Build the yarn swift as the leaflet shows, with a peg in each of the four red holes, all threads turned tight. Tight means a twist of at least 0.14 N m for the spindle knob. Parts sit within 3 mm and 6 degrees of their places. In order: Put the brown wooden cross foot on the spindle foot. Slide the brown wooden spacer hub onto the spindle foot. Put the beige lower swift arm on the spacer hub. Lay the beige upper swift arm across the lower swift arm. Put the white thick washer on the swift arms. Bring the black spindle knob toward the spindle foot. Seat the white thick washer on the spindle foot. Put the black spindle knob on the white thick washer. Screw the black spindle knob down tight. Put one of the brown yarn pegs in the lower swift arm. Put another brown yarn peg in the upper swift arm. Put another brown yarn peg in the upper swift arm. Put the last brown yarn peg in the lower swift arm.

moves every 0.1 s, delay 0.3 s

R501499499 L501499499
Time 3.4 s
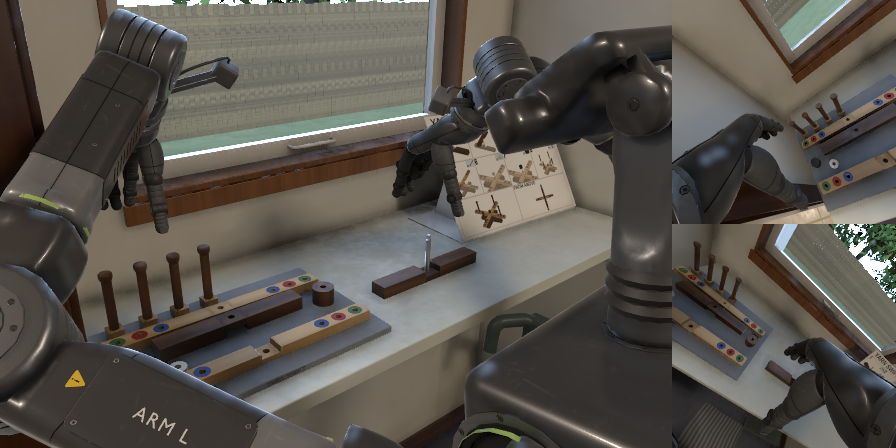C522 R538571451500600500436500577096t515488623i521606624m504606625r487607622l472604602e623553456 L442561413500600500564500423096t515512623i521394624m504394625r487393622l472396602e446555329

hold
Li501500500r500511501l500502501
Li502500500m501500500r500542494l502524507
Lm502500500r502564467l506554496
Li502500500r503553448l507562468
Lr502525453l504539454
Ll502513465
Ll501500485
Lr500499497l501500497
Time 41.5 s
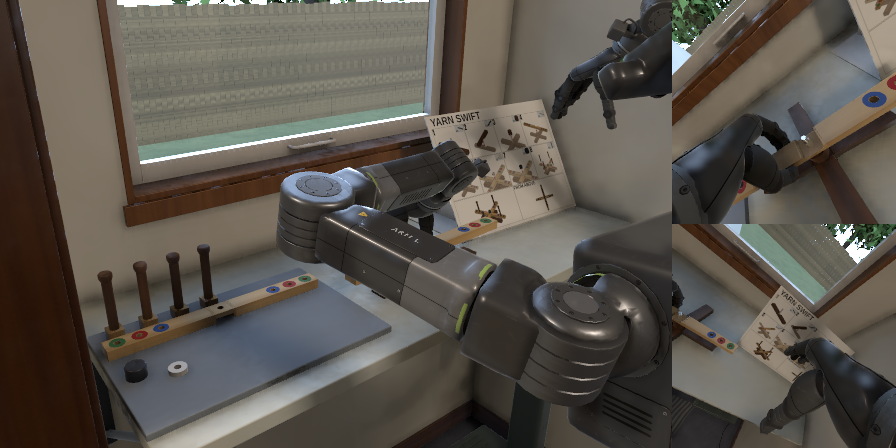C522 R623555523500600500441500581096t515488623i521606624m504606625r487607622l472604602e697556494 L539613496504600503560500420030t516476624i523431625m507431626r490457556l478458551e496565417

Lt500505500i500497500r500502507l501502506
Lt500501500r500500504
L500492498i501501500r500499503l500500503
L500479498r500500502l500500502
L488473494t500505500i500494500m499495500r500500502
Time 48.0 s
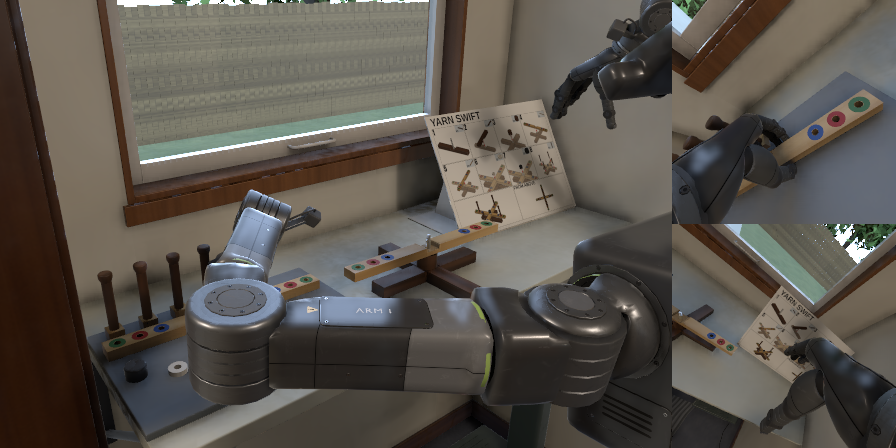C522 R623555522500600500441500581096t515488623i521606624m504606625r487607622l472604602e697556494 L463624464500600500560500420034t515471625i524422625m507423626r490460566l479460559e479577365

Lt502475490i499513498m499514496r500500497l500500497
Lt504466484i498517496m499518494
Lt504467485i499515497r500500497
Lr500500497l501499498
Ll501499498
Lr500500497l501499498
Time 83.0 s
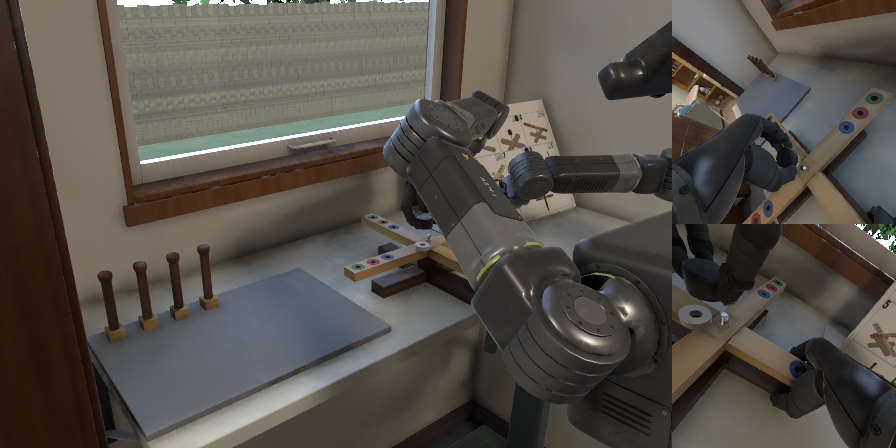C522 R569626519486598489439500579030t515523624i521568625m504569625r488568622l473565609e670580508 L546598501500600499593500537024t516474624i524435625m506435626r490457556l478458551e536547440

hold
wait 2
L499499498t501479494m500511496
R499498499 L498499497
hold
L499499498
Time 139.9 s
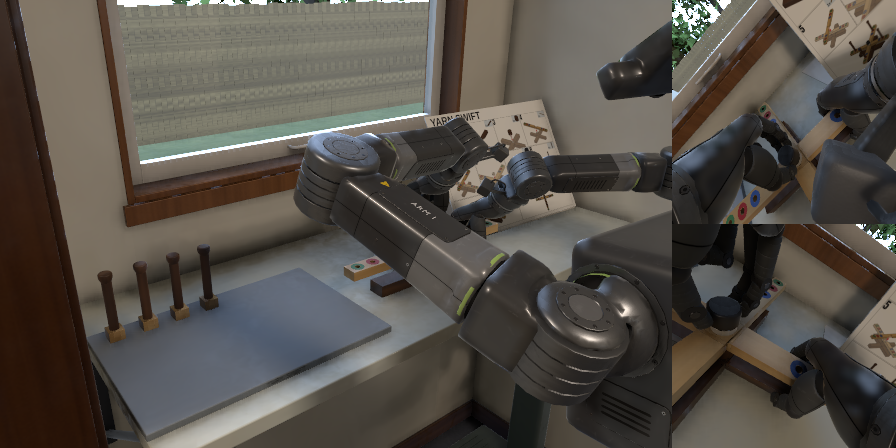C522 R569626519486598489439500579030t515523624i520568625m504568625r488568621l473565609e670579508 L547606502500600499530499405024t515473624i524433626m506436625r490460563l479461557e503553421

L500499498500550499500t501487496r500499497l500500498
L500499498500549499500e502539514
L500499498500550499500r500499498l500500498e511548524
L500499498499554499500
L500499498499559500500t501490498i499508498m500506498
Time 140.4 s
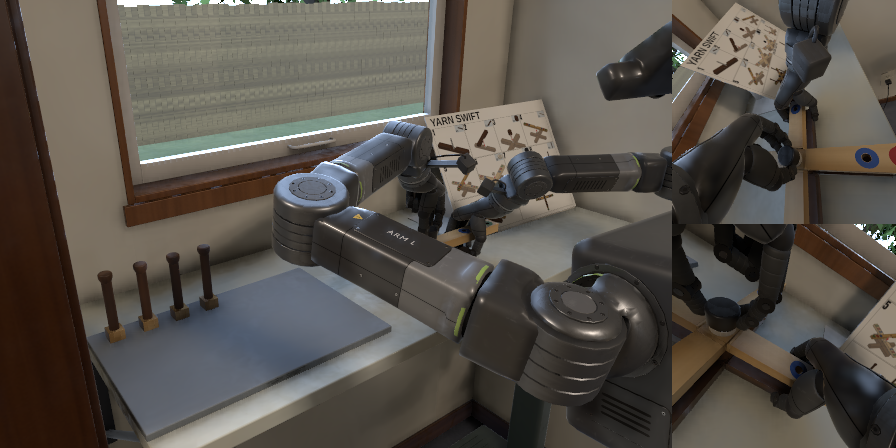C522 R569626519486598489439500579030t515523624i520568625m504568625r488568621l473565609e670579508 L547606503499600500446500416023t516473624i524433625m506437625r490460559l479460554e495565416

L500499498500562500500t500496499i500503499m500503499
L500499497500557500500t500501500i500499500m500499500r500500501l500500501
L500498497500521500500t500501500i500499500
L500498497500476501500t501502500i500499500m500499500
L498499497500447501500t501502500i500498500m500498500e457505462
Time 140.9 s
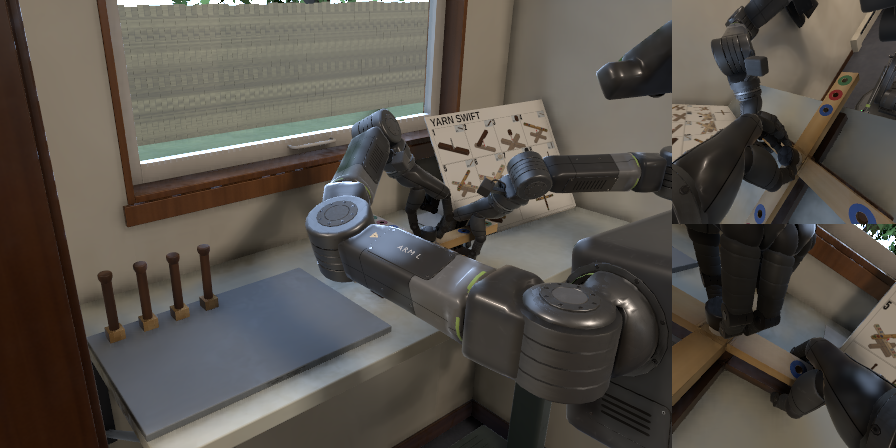C522 R569626518486598489439500579030t515523624i520568625m504568625r488568621l473565609e670579508 L548606503500600500400500494024t515473624i524432625m505436626r490459558l479460552e506578430

L498499497500438500500t501505500i500495500m500494500l500500501
L500499498500439499500t500506500i500495500m500491499r500501504l500501503
L501498499501443499500m501492498l500501504
L502498499501445499500t499502500m501496499e486478479
L502499499501447500500m501500500r500500502l500499503
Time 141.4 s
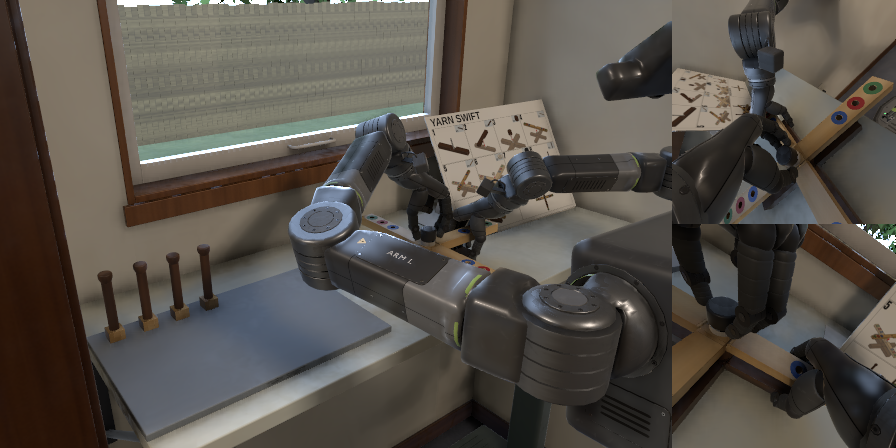C522 R569626518486598489439500579030t515523624i520568625m504568625r488568621l473565609e670579508 L547606502499600499410498456032t516476624i524429626m505431626r491459559l479460553e500578425

L501499499501448500500r500500502l501500502e503483501
L501499499501446500500
L501499499501445500500m500501500r500500502l500500501
L501498500500442500500l500500501e527480526
L501499499500440500500r499500502
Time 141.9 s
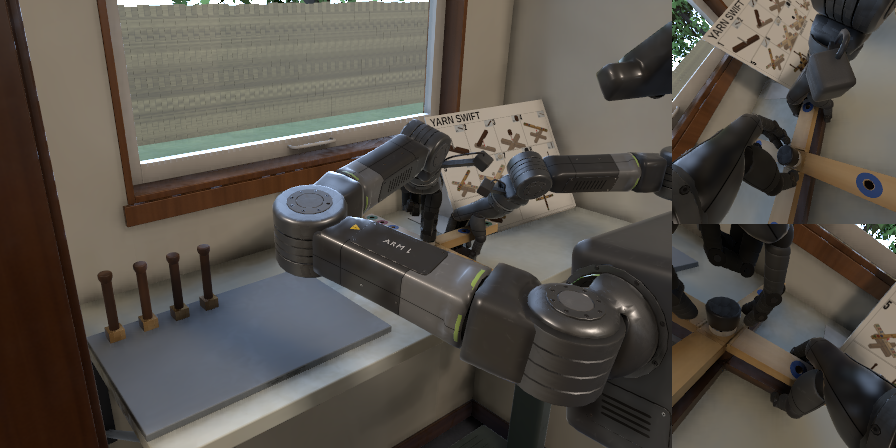C522 R569626518486598489439500579030t515523624i520568625m504568625r488568621l473565609e670579509 L547606502500600499490499401040t515481624i524426626m507425625r491460564l479461559e495569417

L501498499500439500500e541486535
L501499499499438501500t500498500i500503500m500502500e548478533
Rt502534488r499497500 L501499499499437501500t500495500i500506500m500505500e554469529
L500498499499438501500e554477527
L500499498499438500500t500496500i500506500m500505500e550495525
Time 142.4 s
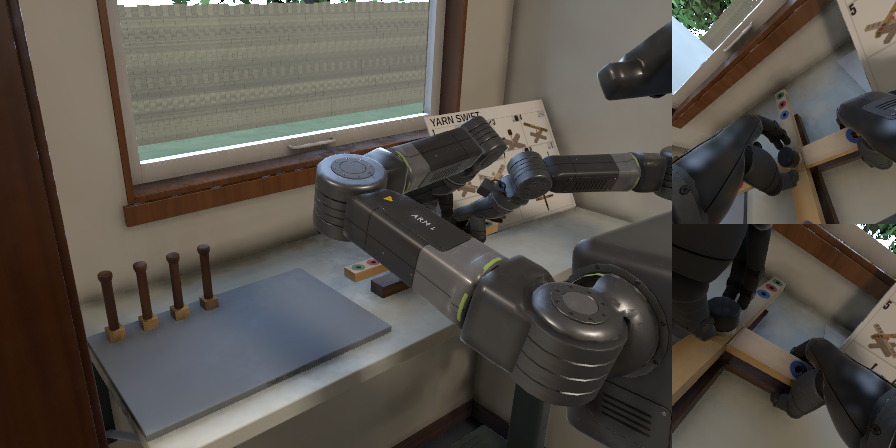C522 R569626519486598489439500579030t515523624i520568625m504568625r488568621l473565609e670579509 L547606502501600501578500437040t515481624i524426626m507426625r490460566l479461560e507562429

Re500500500 L500499498499442500500t500496500i500506500m500505500e549496520
Ri500479493r501496499 L500498498500462500500t500501500i500506500e535493512
L500497498501483501500t501502500i500506500m500505500
Li499501499m500505500
Lm500505500
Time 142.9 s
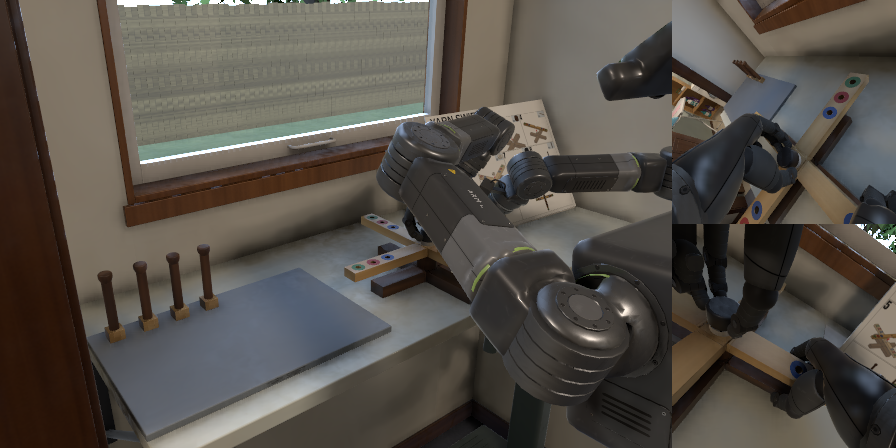C522 R569626519486598489439500579030t515523624i520568625m504568625r487568622l473565609e670579509 L548606502501600499597500524028t514476624i524434626m507432625r490460566l479461560e532554441

Lt501496500i499503499m500500499
L501499499t501491499i500507499m500501499r500499498l500500499
L501499499500504500500r500500497l501500497
L500500499500523500500t500492499m499504499e483499493
L500499499500545499500t500491498i499507498m499505498r500500497
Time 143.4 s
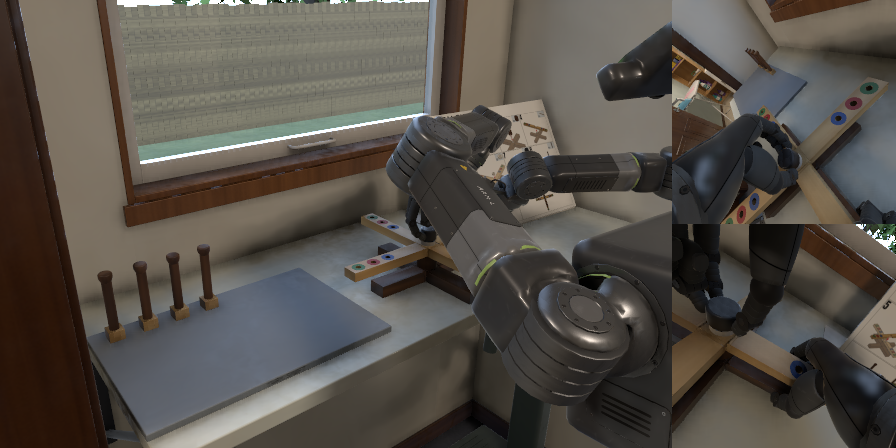C522 R569626519486598489439500579030t515523624i520568625m504568625r487568622l473565609e670579509 L547606502500600500592500539027t515478624i524436625m507436625r490460566l479461560e536553442

L500499498500558499500t500490498i498508498r500500497l501500497e460485475
L500499498500561500500t500488497i498509498m500505498
L500499498500561500500t500487497m500506498r500500497
L500499498500562500500i498510497r500499497l500500498
L500499498500562500500l500500498
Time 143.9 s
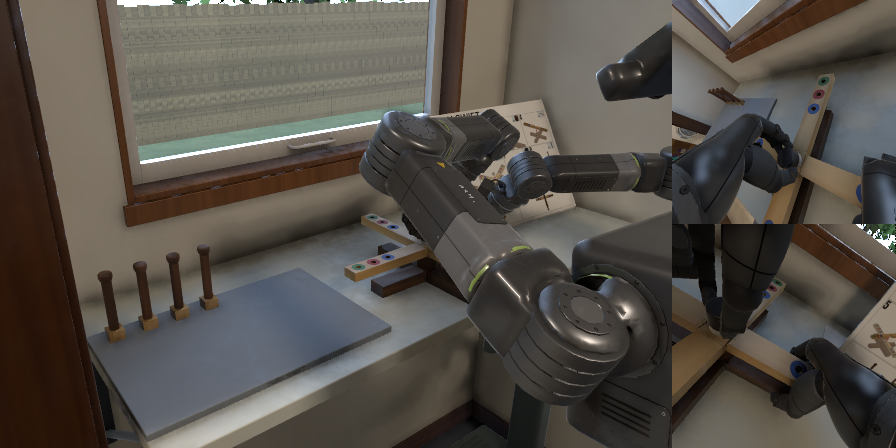C522 R569626519486598489439500579030t514523624i520568625m504568625r487568622l473565609e670579509 L548606503500600500598500480025t515476624i524437626m506436625r490460561l479461556e526550437

L500500497500561500500r500499498l500499498
L499500497500559499500r500499498e462521471
L499500497500555499500
L498500498500552499500t499487497r500499499l500499499
L498500498500550499500
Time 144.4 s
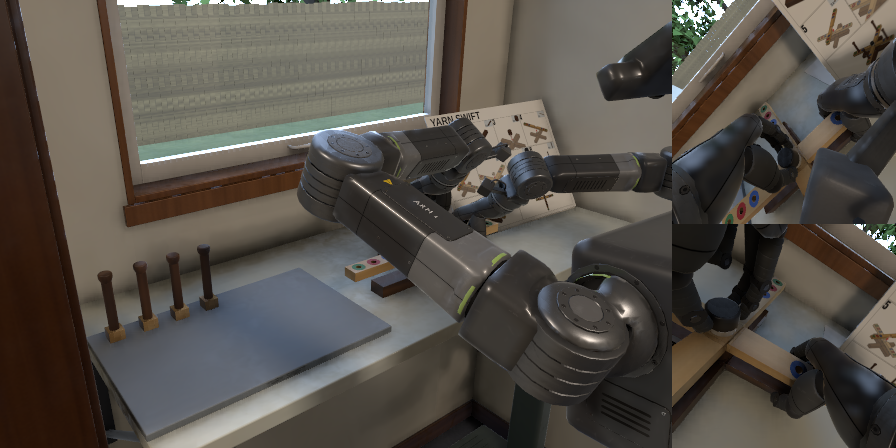C522 R569626519486598490439500579030t514523624i520568625m504568625r487568622l473565609e670579509 L548606503499600499542500409024t515476624i524437626m506436625r490460558l479461553e504553422

L498500498500549499500
L498499498500549499500t499488497r499499499l500499499e500537511
L498499498499549499500e509543521
L498500498499553499500
L498500498499557500500t500489497i499510497r500499500
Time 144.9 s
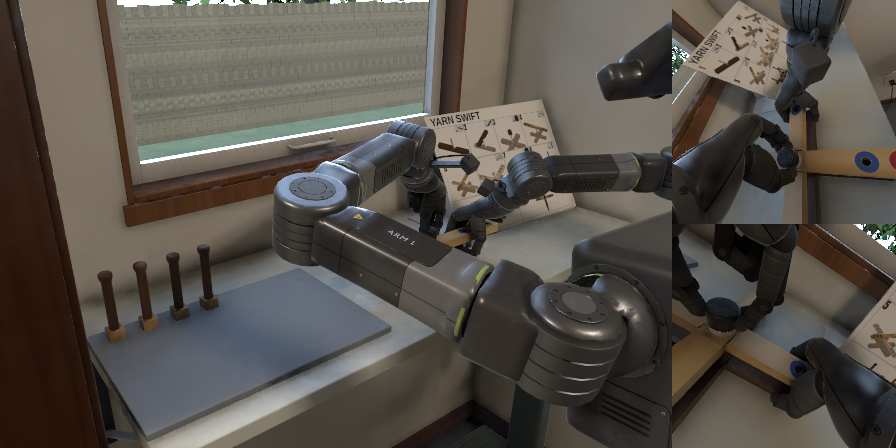C522 R569626519486598490439500579030t515523624i521568625m504568625r487568622l473565609e670579509 L548606503499600500449500414024t514475624i524436626m506436625r490459557l478459552e495565416

L498499498499560500500t500495499i499504499m500503499
L499500498499560500500t500501500i500499500m500499500r500501500
L499500498499529499500t500501500r500501500
L499499498499485500500t500502500i500499500m500499500e488501490
L497499498499451500500t499502500i500498500m500498500
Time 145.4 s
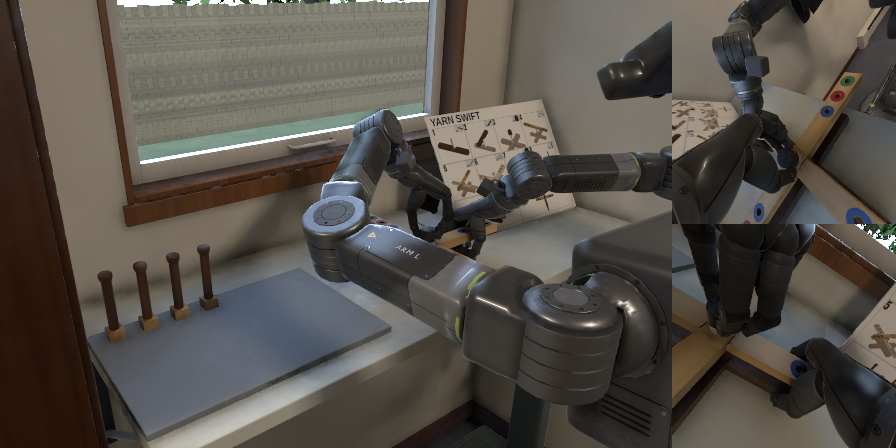C522 R569626518486598489439500579030t515523624i521568625m504568625r488568622l473565609e670579508 L548606503499600501402499480024t514475624i524436626m506435625r490457556l478458551e505578429

L498499497499440500500t500504500i499496500m500496500e459498459
L499500498500440499500t500506500i499489499m500492499r500500503l500502504
L500499499500444499500t501503500i499490498m500493499r500501503l500501503
L501499499500446499500t501501500r500501507l501502506
L501498499500448499500i500499500m500499500
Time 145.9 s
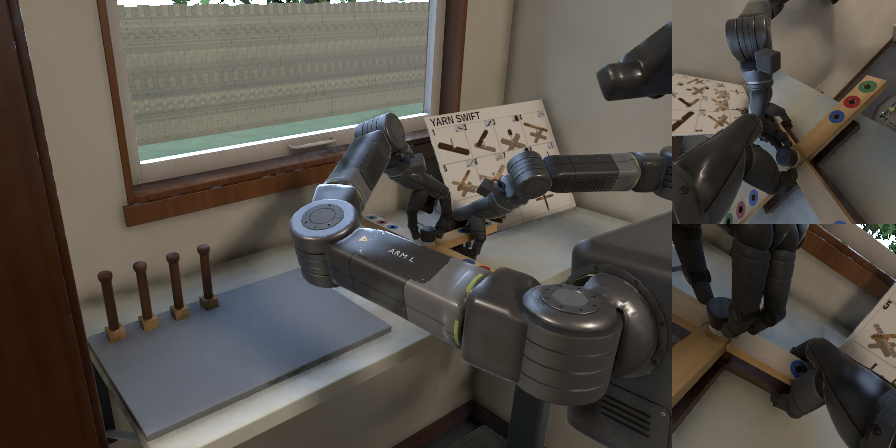C522 R569626519486598489439500580030t514523624i520568625m504568625r487568622l473565609e670579509 L547606502499600500413499450034t514479624i524431626m506430626r490458556l478458551e501578425

L501499499501448500500i500502501m500501500l500500503
L501499499501446500500m500502500r500500502l500500502e509486509
L501499499500443500500i500502500r500500502l500500502
L501499500500441500500r500500502
L501498500500439500500e535477531
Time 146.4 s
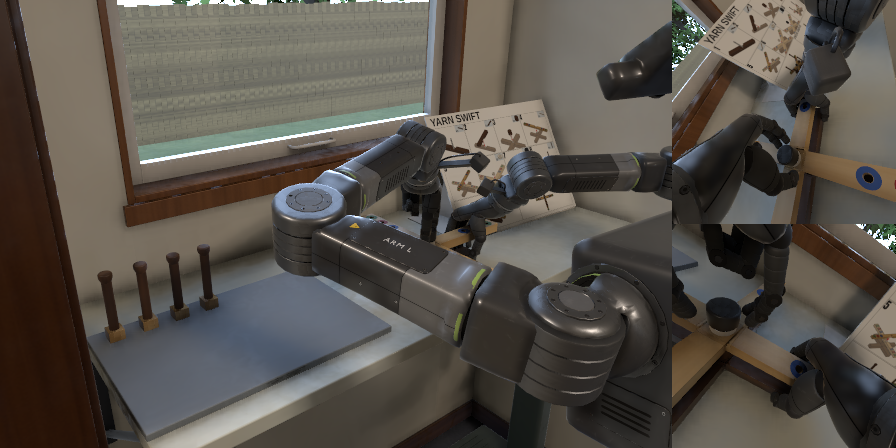C522 R569626519486598489439500579030t514523624i520568625m504568625r487568622l473565609e670579509 L547606502500600500484500401042t515481624i523424626m506425625r490459563l478460557e494569416

L501499499500438500500r500500501
L500498499499438501500t500499500i500502500m500501500e546481533
L500500498498438501500t500496500i500505500m500505500e553473531
Re500499500 L500499498499437501500e557473526
Re500503500 L500498498500437501500t500496500i500505500m500505500
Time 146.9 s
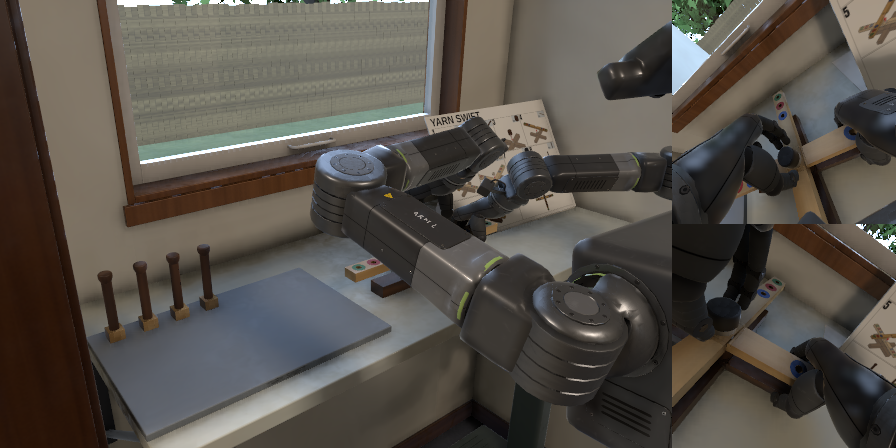C522 R569626519486598489439500579030t515523624i520568625m504568625r488568622l473565609e670579509 L548606503501600501575500434041t515481624i523426625m506426625r490460566l478461559e507561428

Re500503500 L500498498500441500500t500496500i500505500m500505500e548501523
L500499498499476500500t500496500i500505500m500505500
L500499499500520500500t500501500i500505500m500505500
L499499498500551500500i501500500m500505500e466484477
L499498498500561500500t500497500i500501500m500501500
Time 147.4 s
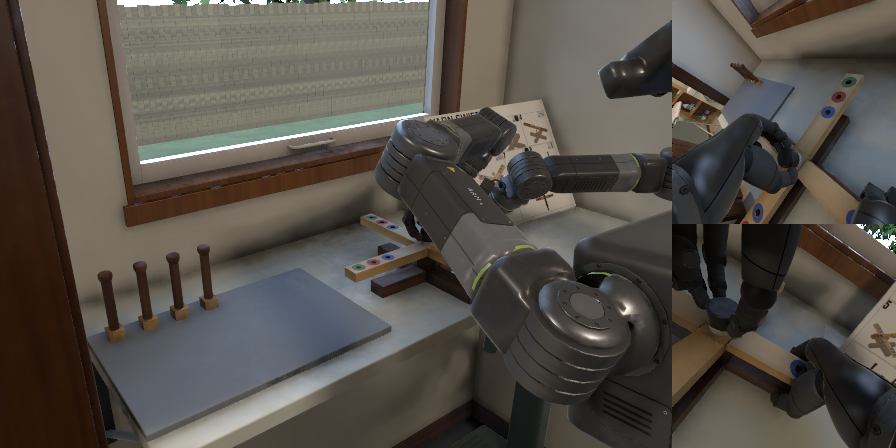C522 R569626519486598489439500579030t515523624i520568625m504568625r488568622l473565609e670579508 L548606502500600500598500521030t515477624i523432625m506432625r490460566l478461559e531553441

L500499498500563500500t501491499i500504499m500502499r500500499l501500499
L501499499500563499500t501485497i499507498m500503498r500500497l501500497
L501499499500561499500t501486496i499509497m500505497
L501499499500561500500t501491498i499507498m500504498r500500497
L501498499501559500500r500500497l501499498e463520471
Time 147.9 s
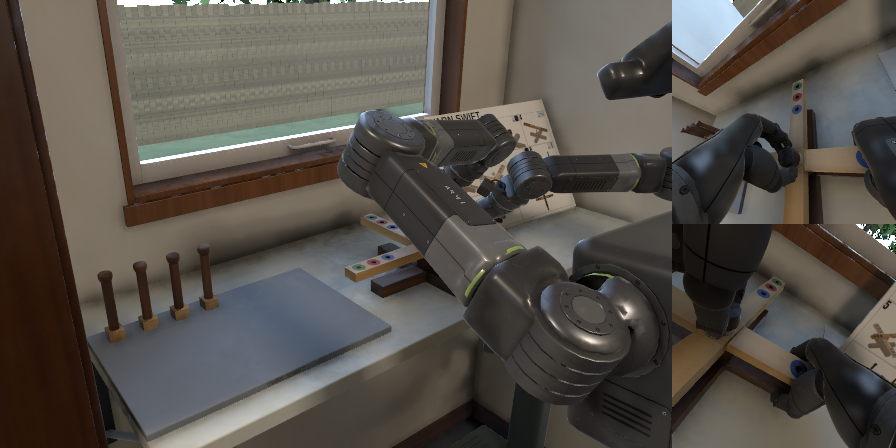C522 R569626519486598489439500579030t515523624i520568625m504568625r488568622l473565609e670579508 L547606502500600500584500446025t515475625i524434626m506436625r490460565l479461559e518548431

L501498498501556499500l501499498
L501498498500554499500t501490498i499508498r500500497l500500498
L500498498500552499500t501488497m500505498r500500497l500500498
L500499499500550499500i499509498l500500498
L500498499500549499500r500499497l500499498
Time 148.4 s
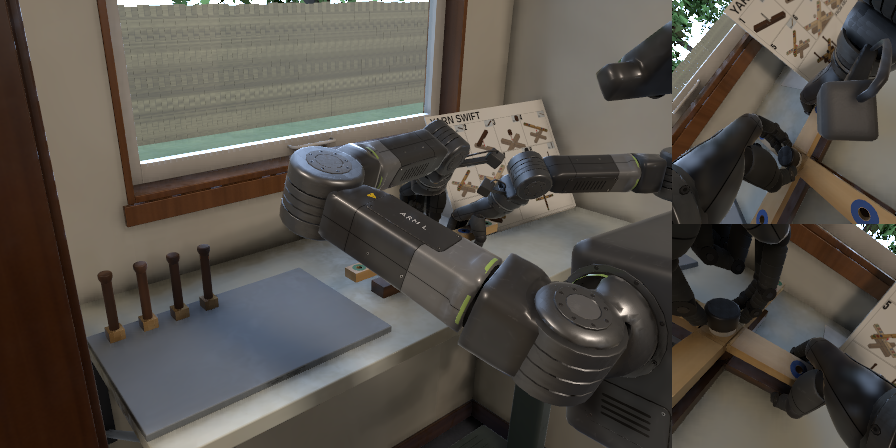C522 R569626519486598489439500579030t514523624i520568625m504568625r488568622l473565609e670579509 L548606502500600500501500400024t515474624i524434626m506437624r490460561l479460555e498557417

L500498498500549500500l500499498e508542520
L500498498500552500500i498510497e518542529
L500499498499557499500t501491498i498509498m500504499r500499499l500499499
L500499498499560500500t500496499i499505499m500502499
L500499497500562500500t500501500i501500500m500501500r500500501l500500501
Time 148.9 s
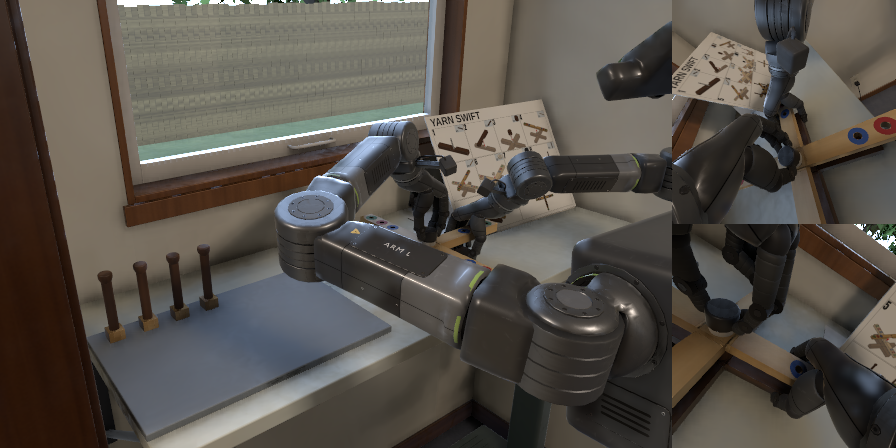C522 R569626518486598489439500579030t514523624i521568625m504568625r488568622l473565609e670579509 L548606503499600500426500433024t515473624i524433626m506436625r490459557l478459552e495572418

L500499497500538500500i501499500m500499500r500501501
L499499497500493500500t500502500i500499500m500499500e493499495
L498499497500456501500t500502500i500498500m500498500
L498498497500441501500t500503500i500497500m500497500
L500499498500439500500t500506500i500493499m500493499r500500502l501501502
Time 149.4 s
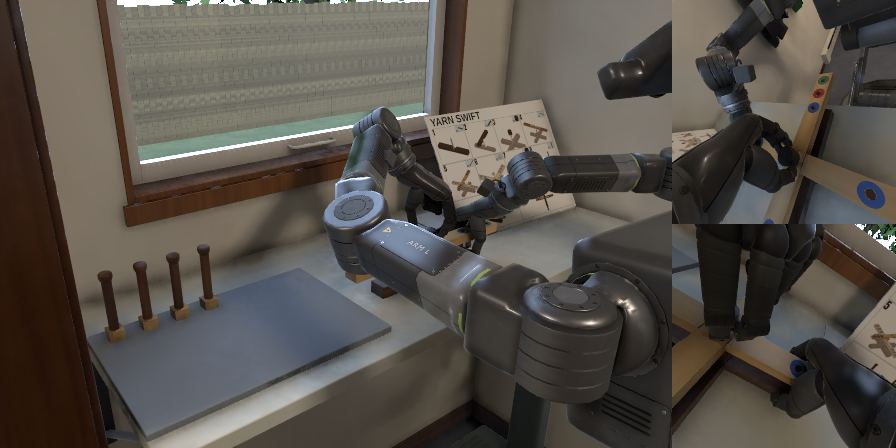C522 R569626518486598489439500579030t515523624i521568625m504568625r488568622l473565609e670579508 L548606503501600500400501508026t515475624i525432626m506435625r490459557l478459552e512578435

L501499499501442499500t500504500i499495499m500493499r500500504l501502503e475487470
L502499499501444499500m500493499l500501502
L502498499501447499500i499500500m500498500l501502503
L501499499501449500500r500500502l501501503
L501499499501448500500
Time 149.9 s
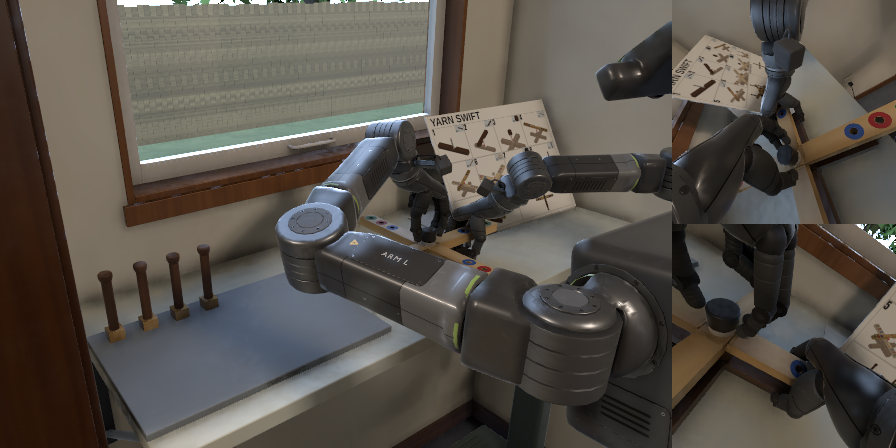C522 R569626518486598489439500579030t514523624i521568625m504568625r488568622l473565609e670579509 L547606502499600499435499424039t515480624i524425625m506426625r490459560l479460554e496577420

L501498499501445500500r500500502l500500502
L502498499500442500500r500500502
L501499500500440500500l500500501
L501499500500438500500r500500502l500500501
L501499499500438501500l500499501e544485534
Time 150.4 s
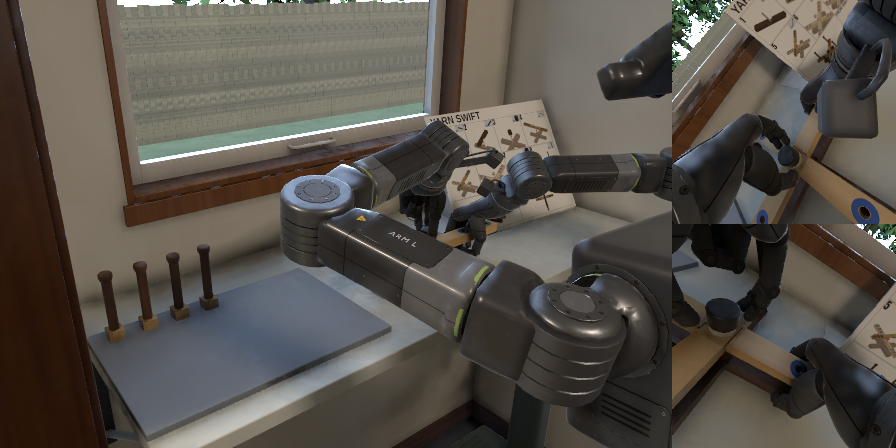C522 R569626518486598489439500579030t514523624i521568625m504568625r488568622l473565609e670579509 L547606502500600500519500402040t515480624i523426625m506425625r490459563l479462558e497567419

L501500498499438501500t500496500i500505500m500504500e552472531
Re500500500 L501499498499438501500e557465525
Ri500480494m501492498r500495499 L500498498499438500500t500496500i500505500e555480524
L500497499500438500500t500497500i500505500m500504500e551497523
L500499499500453500500t500501500i500505500e540502518
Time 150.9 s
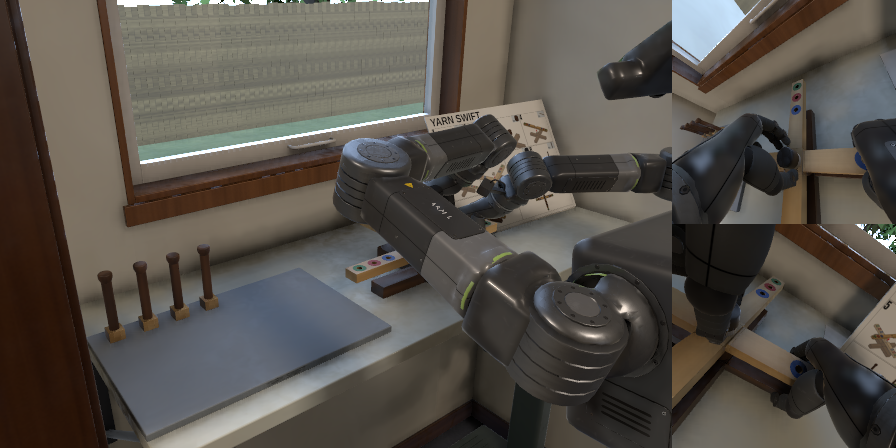C522 R569626519486598489439500579030t514523624i521568625m504568625r488568622l473565609e670579509 L547606503500600500594500466036t515479624i523428625m506427625r491459566l479461559e515558434

L500498499500475500500i500505500m500504500
Lt501502500i500505500m500504501
Li500505500m500504501
Li500500499m500504500
Li500499500m500505500
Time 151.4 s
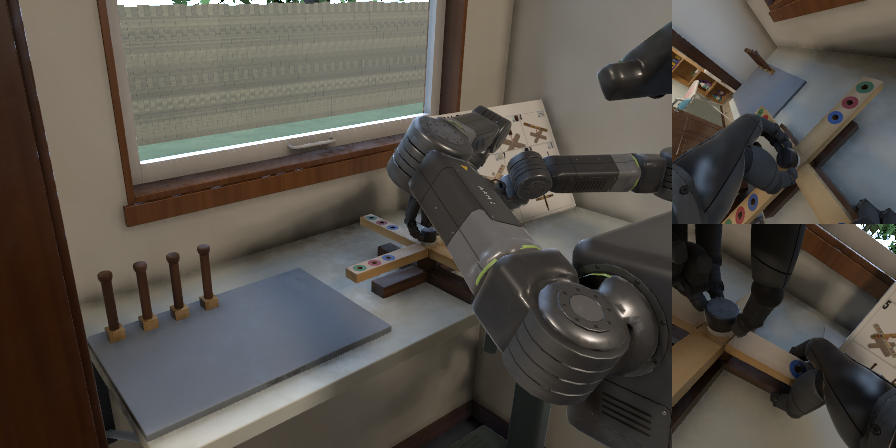C522 R569626519486598489439500579030t515523624i522568625m505569626r487568622l473565609e670579509 L548606503500600500592500539029t514478624i524435626m506432625r491459566l479461559e536553442

Lt500499500i500501499m500501499
L501499498500514500500t500494500i499505500m500503499e489502497
L500499498500536500500t501489498i499508498m500505497r500500497l500500498
L500499499501553500500t501488498i499508498m500506498e465484478
L500499498501559500500t501488497i499508497l501500497
L500499498500560500500t500487497i499508498m500506498r499500497
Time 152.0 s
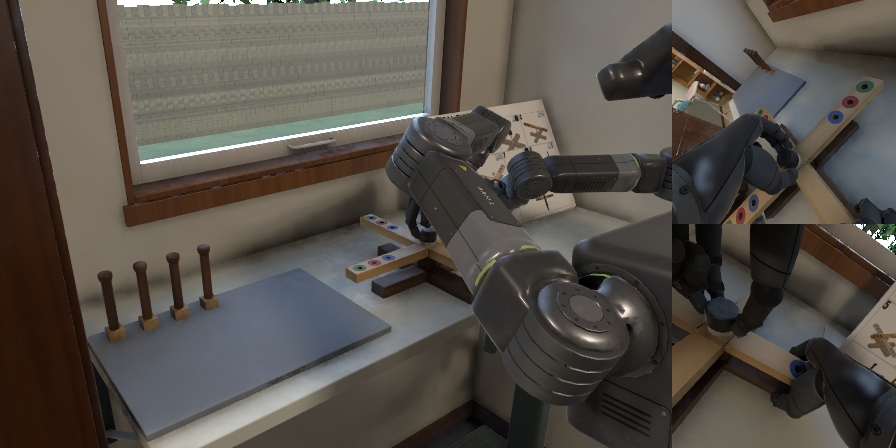C522 R569626519486598489439500579030t515523624i522568625m505569626r487568622l473565609e670579509 L548606503500600500594500534027t515478624i524436626m506435625r491459566l479461559e535553442

L500499498500560500500l501499498
L499499498500560500500i499509498r500500497l500500498
L500499498500559500500r500500497l500500498
L499499498500559499500
L499499498500557499500i498509497r500499497l500499498e465523472
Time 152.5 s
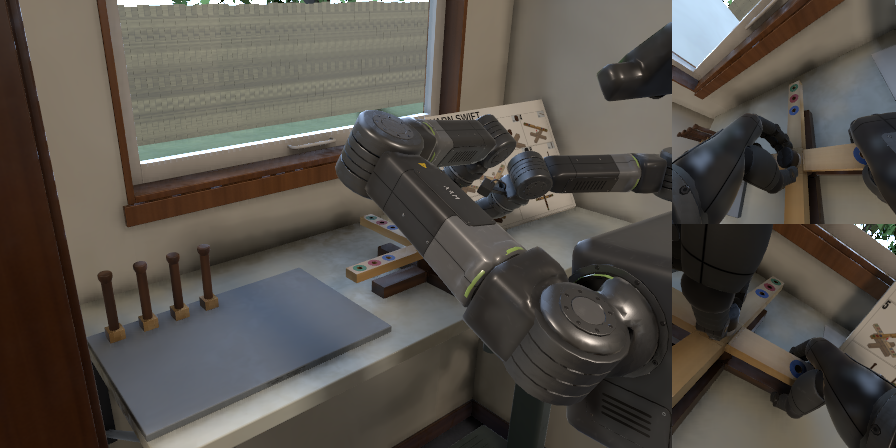C522 R569626519486598490439500580030t515523624i522568625m505569626r487568622l473565609e670579509 L548606503500600500582500443024t516476624i524437626m506437625r490459561l479460556e515549429

L499499498500554499500
L499499498500551499500
L498499498500548499500r500499498l500499498
L498499498500548499500
L498499499500549499500e503541515
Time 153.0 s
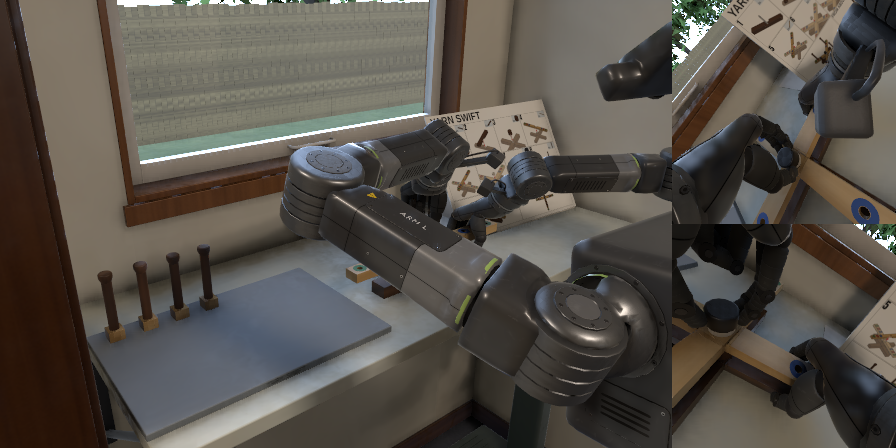C522 R569626519486598490439500579030t515523624i522568625m505568626r487568622l473565609e670579509 L548606503499600499499499400024t516475624i524437626m506436625r490459558l478460553e497558417

L498499499500551499500i498510497r499499499e512542524
L498499499499555499500
L498499498499559500500t500494499i499505499m500503499r500499500
L499499498499560500500t500501500i501500500m500501500r501501500
L499499498499536499500i500499500m500499500
